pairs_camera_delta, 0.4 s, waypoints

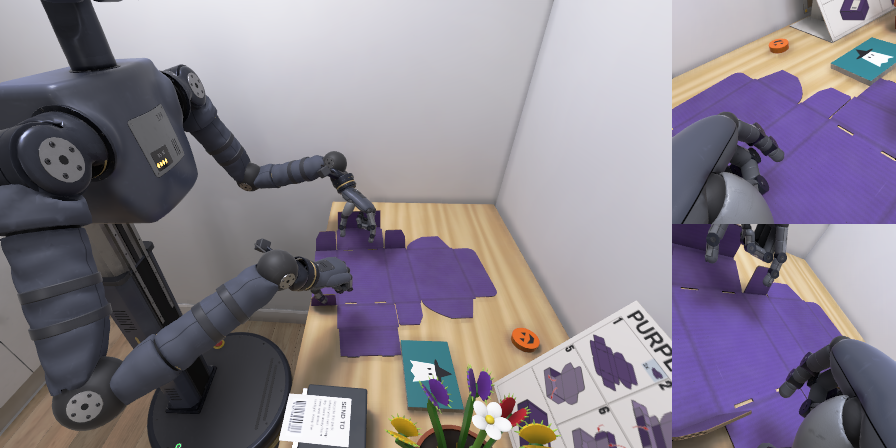R -6 156 750, 15 71 69, 75 -54 39, 27, tips 15 17 124, 15 76 125, 7 44 74, -10 40 66, -21 40 59. L 60 34 916, -12 98 17, -90 -18 39, 48, tips 15 -4 124, 15 -90 125, 7 -43 74, -10 -40 66, -21 -39 60. Base. Camera 660, -4 -82 -57

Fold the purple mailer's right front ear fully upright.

R: position x=+0 y=+0 z=+0 rotation rx=+0.0 ry=+0.0 rz=-0.1 grip=-1 thumb thumb_x=+0 thumb_y=+0 thumb_z=+0 index index_x=+0 index_y=+0 index_z=+0 middle middle_x=+0 middle_y=+0 middle_z=+0 ring ring_x=+0 ring_y=+0 ring_z=-1 little little_x=-1 little_y=+0 little_z=-1 | L: position x=+8 y=+92 z=+49 rotation rx=-0.6 ry=-2.7 rz=-0.1 grip=+1 thumb thumb_x=+0 thumb_y=+0 thumb_z=+0 index index_x=+0 index_y=-1 index_z=+0 middle middle_x=+0 middle_y=+0 middle_z=-1 ring ring_x=+0 ring_y=+0 ring_z=+0 little little_x=+1 little_y=+0 little_z=+0 | base forward=+0 left=+0 turn_left=+0.0
